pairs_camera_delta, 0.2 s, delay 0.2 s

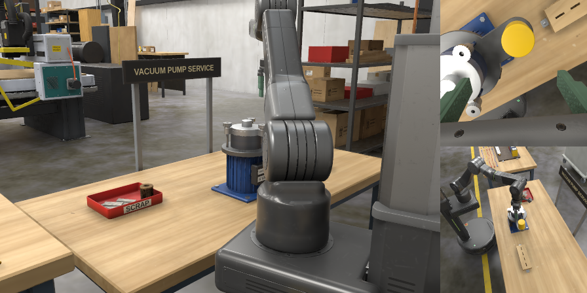R 198 -191 1432, 0 97 25, 95 -8 29, 100. Base. Camera 514, 0 -97 -25

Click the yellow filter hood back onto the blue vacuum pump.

done
